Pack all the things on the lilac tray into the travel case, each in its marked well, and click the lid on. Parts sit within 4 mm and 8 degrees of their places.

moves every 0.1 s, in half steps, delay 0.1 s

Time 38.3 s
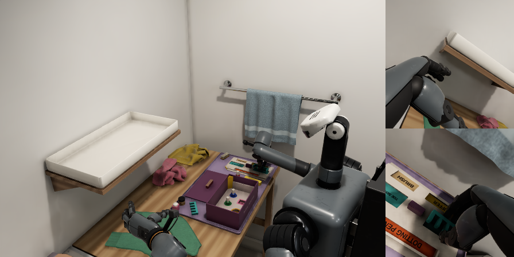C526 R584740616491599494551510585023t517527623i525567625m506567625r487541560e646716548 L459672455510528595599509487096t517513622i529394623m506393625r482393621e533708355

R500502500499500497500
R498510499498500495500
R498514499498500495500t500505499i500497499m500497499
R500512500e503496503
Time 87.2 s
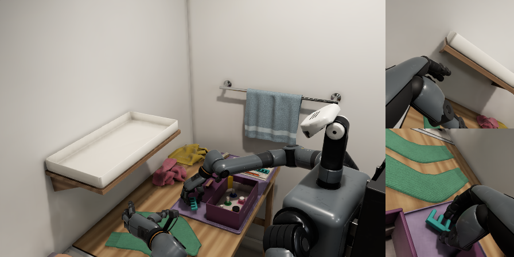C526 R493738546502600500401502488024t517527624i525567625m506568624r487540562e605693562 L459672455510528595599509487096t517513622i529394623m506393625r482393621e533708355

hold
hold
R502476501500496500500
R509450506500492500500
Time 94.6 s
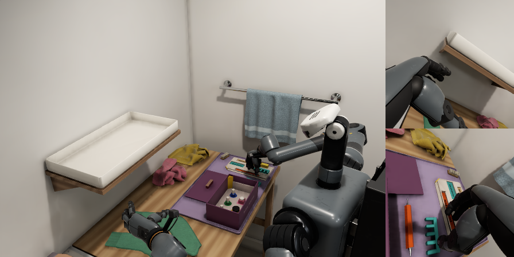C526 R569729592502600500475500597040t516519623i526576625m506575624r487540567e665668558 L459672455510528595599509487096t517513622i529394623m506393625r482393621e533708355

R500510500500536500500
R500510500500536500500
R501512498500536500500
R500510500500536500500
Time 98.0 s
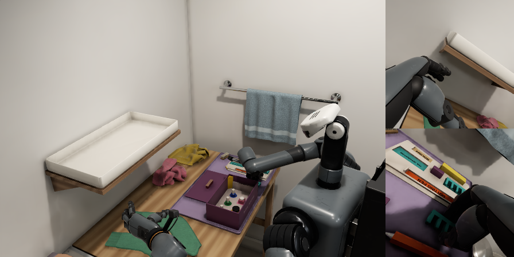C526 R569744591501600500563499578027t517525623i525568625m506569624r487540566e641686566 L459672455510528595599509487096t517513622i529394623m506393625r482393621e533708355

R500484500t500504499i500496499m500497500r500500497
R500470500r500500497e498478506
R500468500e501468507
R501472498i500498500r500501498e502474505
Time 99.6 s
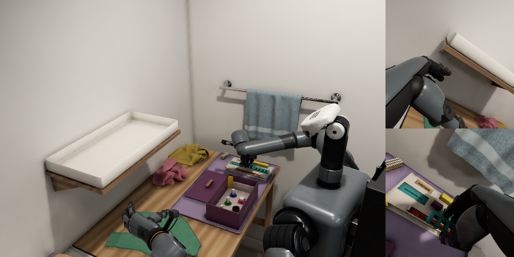C526 R563728610506600501560495580024t517527623i525567625m506567624r487541561e635675569 L459672455510528595599509487096t517513622i529394623m506393625r482393621e533708355

R468516595506492496500
R470532587506494496500
R474542576506494496500
R483546549503494497500
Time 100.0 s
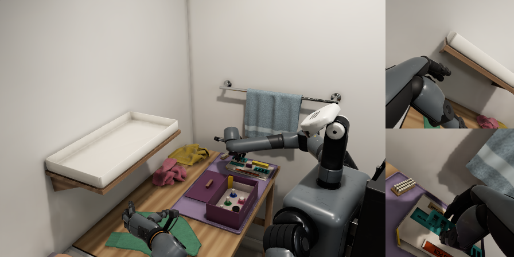C526 R556733629510599504556491583024t517527623i525567625m506567624r487541561e622677569 L459672455510528595599509487096t517513622i529394623m506393625r482393621e533708355

R491538522503496499500
R498524506
hold
R500502500502500501500
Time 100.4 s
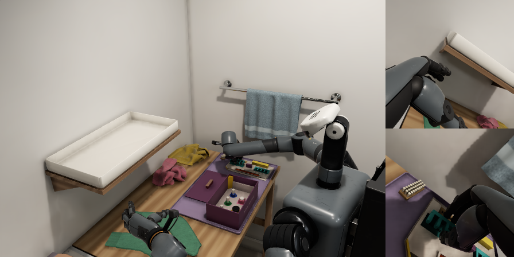C526 R555739634511599505554490584024t517527623i525567625m506567624r487541561e616681568 L459672455510528595599509487096t517513622i529394623m506393625r482393621e533708355

hold
hold
R502506501
R502512501503500499500
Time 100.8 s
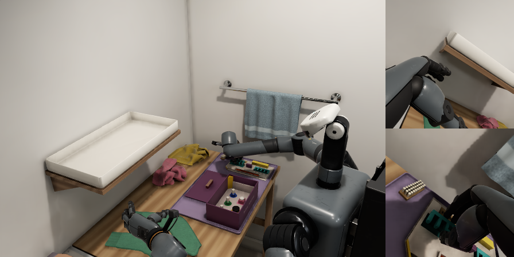C526 R555740634511599506554489584024t517527623i525567625m506567624r487541561e616681568 L459672455510528595599509487096t517513622i529394623m506393625r482393621e533708355

R500514500e498498499
R500510500
R498504499
R494502498499500502500
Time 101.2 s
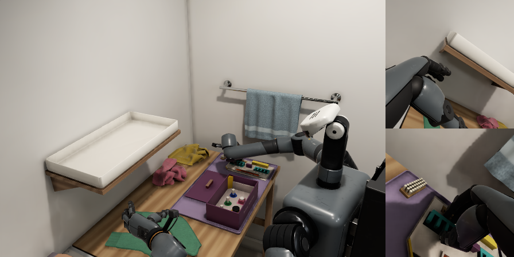C526 R555742635511599507554488584024t517527623i525567625m506567624r487541561e616681568 L459672455510528595599509487096t517513622i529394623m506393625r482393621e533708355

R496502500495500507500
R501502503491500512500
R506502502493500512500
R506502502494500509500
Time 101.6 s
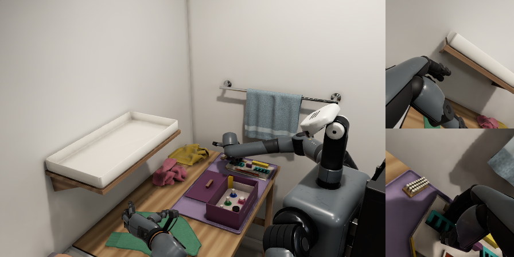C526 R554743634505600503554494584024t516527623i525567625m506567624r487541561e617681568 L459672455510528595599509487096t517513622i529394623m506393625r482393621e534708355

hold
hold
hold
Rt500501500
Rt500499500i500499500m500499500
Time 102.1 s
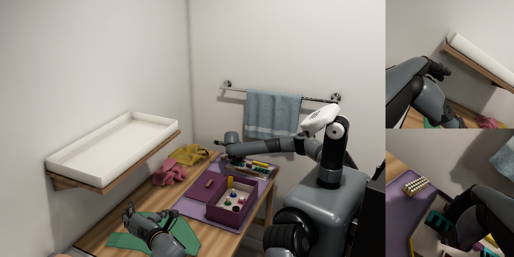C526 R555743635503600501554497584024t516527623i525567625m506567624r487541561e619681568 L459672455510528595599509487096t517513622i529394623m506393625r482393621e534708355

Ri500501500m500501500
Rt500498500i500502500m500502500
Rt500498500i500503500m500503500
Rt500497500i500504500m500504500
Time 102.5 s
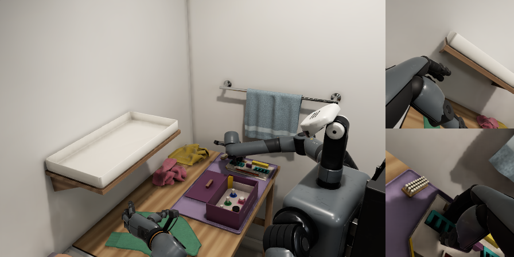C526 R555743635503600501554497584027t516525623i525568625m506568624r487541561e619681568 L459672455510528595599509487096t517513622i529394623m506393625r482393621e534708355

Rt500496500i501506500m500505500r500499502
Rr500499504
Rt501497500i500503500r500499505
hold
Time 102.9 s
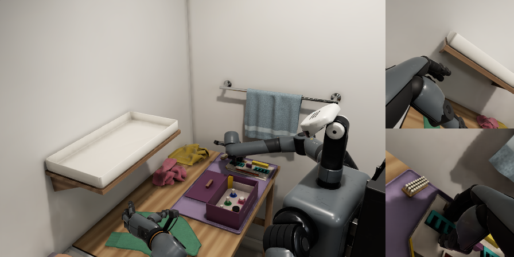C526 R555743635503600501554497584036t516521623i526574625m506573624r487540563e619681568 L459672455510528595599509487096t517513622i529394623m506393625r482393621e533708355

R500496500r500500502
R500488500499498502500r500500501
R499482502499496502500r500500501
R499484504500496500500
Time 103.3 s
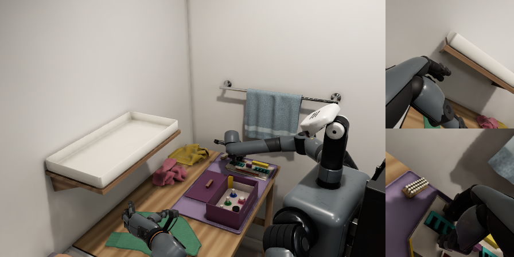C526 R555741635502600501553498585037t517520623i526574625m506574624r487540566e619681569 L459672455510528595599509487096t517513622i529394623m506393625r482393621e533708355

R499488504
R499494502500498500500
hold
hold
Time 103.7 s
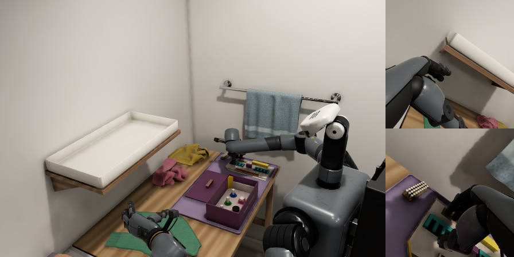C526 R554739635502600501552498586038t517520623i526574625m506574624r487540566e620680569 L459672455510528595599509487096t517513622i529394623m506393625r482393621e534708355

hold
Rt499496501i500504501m500496498
Rt499486502i501515502m500484488
Rt500476501i502521501m500472469
Rt501473498i503526498m500476459
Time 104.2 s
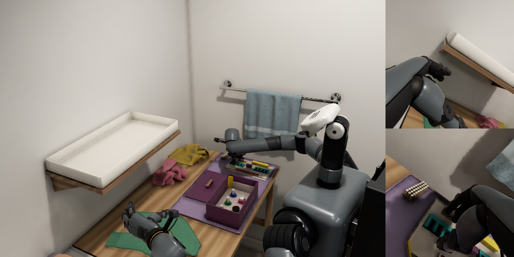C526 R554739635502600501552498586045t516512625i527583627m506563617r487540566e620680569 L459672455510528595599509487096t517513622i529394623m506393625r482393621e534708355

Rt501480497m500486464
Rm500497484
Rm500498493
Rm500500497
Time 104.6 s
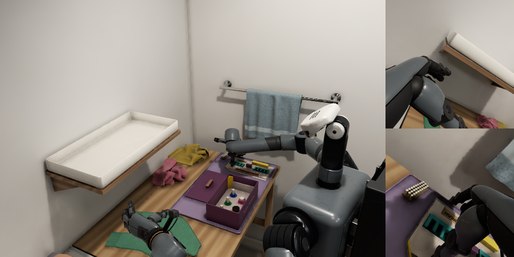C526 R554739635502600501552498586069t517488622i529604624m506544578r487540566e620680569 L459672455510528595599509487096t517513622i529394623m506393625r482393621e534708355

Rt500502501i500497501
R500492500502498501500t500507502i499492501
R500484500506496502500t500511502i499488501m500500499
R502480501509492504500t500513501i499489499
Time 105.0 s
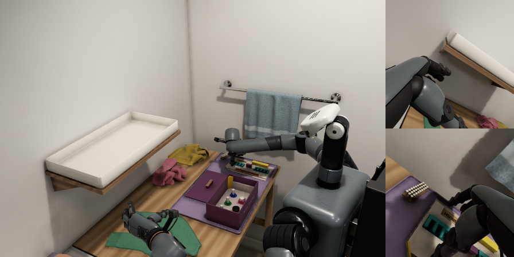C526 R554738635502600502551497586063t517491623i528598626m506544575r487540566e620680569 L459672455510528595599509487096t517513622i529394623m506393625r482393621e533708355

R502480501510490506500i499491495
R500476500514486508500i500490489
R500472500517484507500t499503496i499488485
R499470502517484507500t500507490i500489488
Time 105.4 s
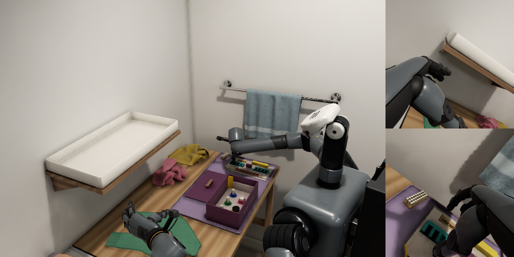C526 R554733636497599512543491590044t517503624i527583618m506544575r487540566e626678569 L459672455510528595599509486096t517513622i529394623m506393625r482393621e534708355

R497470503517484507500t500512484i499490493
R495470507517484507500t500510486i499492498
R494470510516482504500t500510492i500495500
R492468514513480501500t500508498i500499500
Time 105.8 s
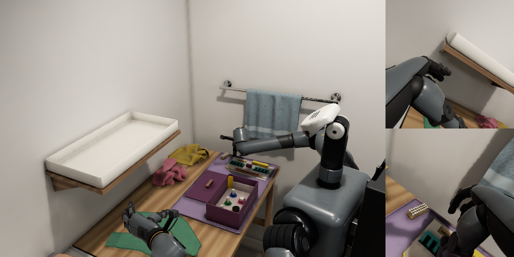C526 R553727637490597524532481593026t517515609i526571609m506544575r487540566e633676569 L459672455510528595599509486096t517513622i529394623m506393625r482393621e533708355

R488468519509478499500t500502499i500497499m500500499r500500499e511482500
R485470526507478499500t500500499i500499500m500501500r500500501e504480501
R483476532506478496500t500502499m500500501
R480486535505478493500m500500501r500500501
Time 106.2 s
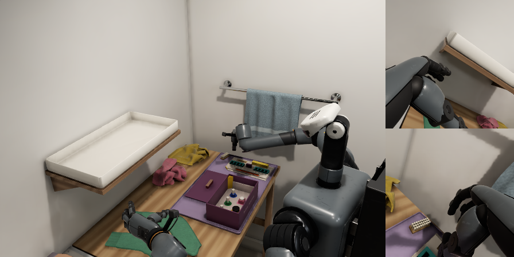C526 R550720642487595528516474595021t517519607i526569608m506544575r487540567e636672569 L459672455510528595599509487096t517513622i529394623m506393625r482393621e534708355

R477492536504476495500t500503500
R479506537504476495500i500498499m500500498r500500498
R480516535504476495500t500501500i500501500m500500499r500500499
R481524531502478494500i500501500
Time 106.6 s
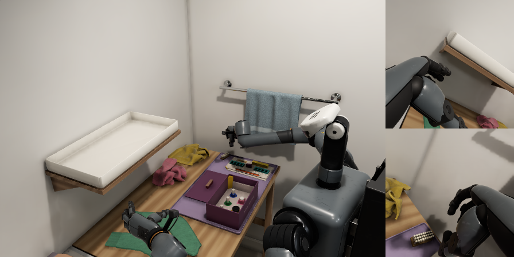C526 R546720650487595528498472596017t517523607i526568608m506544574r487540566e633672570 L459672455510528595599509487096t517513622i529394623m506393625r482393621e533708355

R485530526499478493500m500500501r500500501
R490530520495480491500
R491530516491482490500
R493528512487484488500
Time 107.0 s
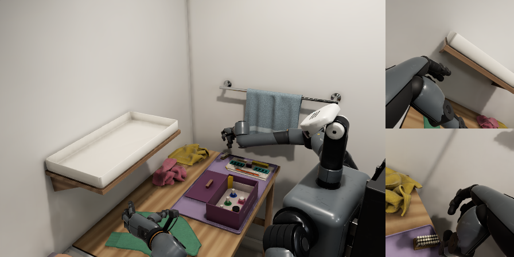C526 R543726656489597523481475595017t517523607i526570609m506544575r487540567e628675570 L459672455510528595599509487096t517513622i529394623m506393625r482393621e533708355

R494528510486484488500
R494528509485484490500
R495526507487484490500
R499524504488486491500
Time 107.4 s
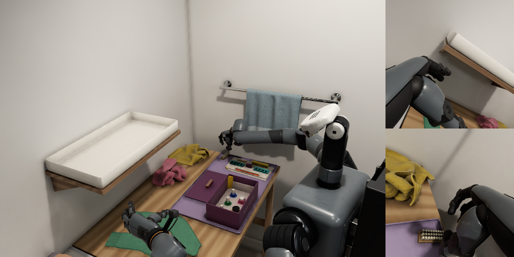C526 R542733657495599511467488594017t517523607i526570609m506544575r487540567e621675570 L459672455510528595599509487096t517513622i529394623m506393625r482393621e533708355

R499520504490488494500
R497514501491492494500
R498510499495494496500
R500504500
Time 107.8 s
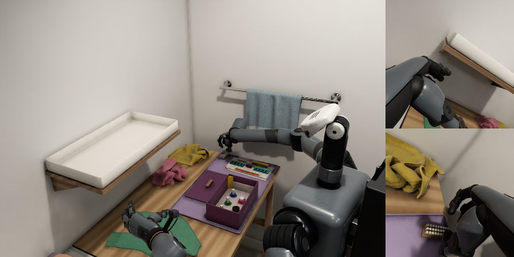C526 R541737657499600503459497591017t517523607i526570609m506544575r487540567e614676569 L459672455510528595599509487096t517513622i529394623m506393625r482393621e533708355

hold
hold
hold
R500520500
R500540500497502501500
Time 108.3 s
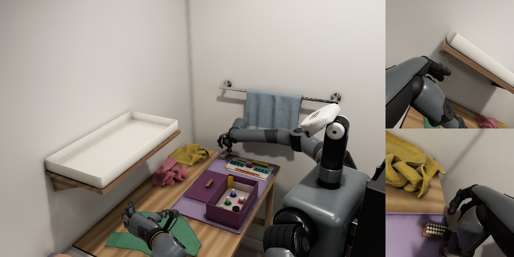C526 R541737658499600502459497591017t517523607i526570609m506544575r487540567e613676569 L459672455510528595599509487096t517513622i529394623m506393625r482393621e533708355

R499548502
R499540502
R500522500
hold
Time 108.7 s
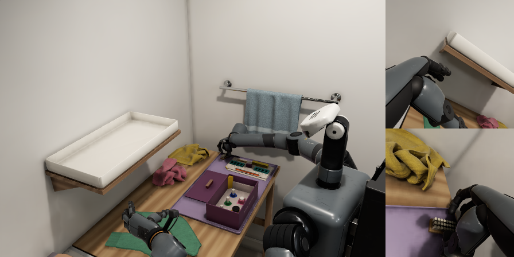C526 R541746658499600501459498591017t517523607i526570609m506544575r487540567e610681567 L459672455510528595599509487096t517513622i529394623m506393625r482393621e533708355

hold
Rt500502500i500498500
Rt500504500i500495500
hold
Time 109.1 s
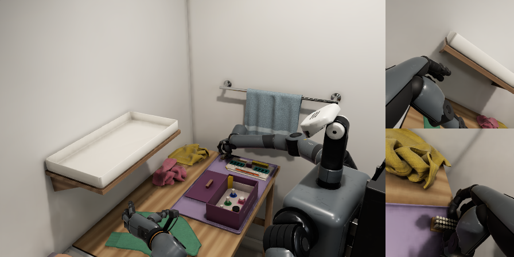C526 R541747658499600501459498591016t517524607i526569609m506544575r487540567e609681567 L459672455510528595599509487096t517513622i529394623m506393625r482393621e533708355

Rt500504500i500495500
Ri500495500
Ri500495500
Rt500502500i500495500
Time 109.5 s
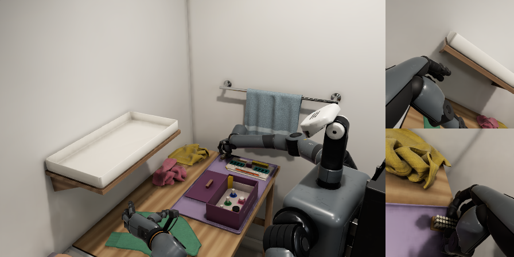C526 R541747658499600501459498591008t518528607i525562609m506544575r487540567e610681567 L459672455510528595599509487096t517513622i529394623m506393625r482393621e533708355

Rt500503500i500500501
Rt500500499i500499499m500500499r500500499
Rt500502499i500497498m500500497r500500497
R500498500
R500486500t501503499i500496498m500500497r500500497e505486504
